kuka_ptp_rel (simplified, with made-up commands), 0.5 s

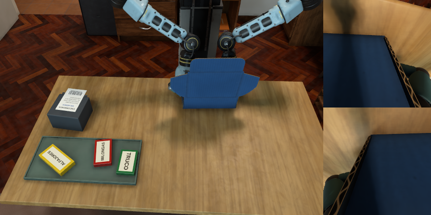R joints 84 23 -125 102 45 -63 11, 467 -103 5, 43 -10 -90, 3 99 -10, 6, tips 19 -12 108, 19 10 106, -19 10 106, -19 -12 107. L joints 82 21 -123 102 45 -71 17, 455 100 3, 43 18 -88, -13 98 14, 5, tips 19 12 107, 19 -9 104, -19 -11 106, -19 11 107. Torso joints 715. Base. Camera 1279 -147 802, -69 -4 -73, -3 100 -2

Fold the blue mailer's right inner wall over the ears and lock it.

R: PTP_REL {A1 1.41, A2 0.83, A3 0.65, A4 2.36, A5 0.87, A6 -1.54, A7 0.05}
R: GRIP(3.2)
R: SET_ring({ring_x 0.0, ring_y -2.6, ring_z 1.2})
L: PTP_REL {A1 1.52, A2 3.12, A3 -0.27, A4 3.67, A5 -2.05, A6 2.96, A7 -1.28}
L: GRIP(2.9)
L: SET_ring({ring_x 0.0, ring_y 1.6, ring_z 0.5})
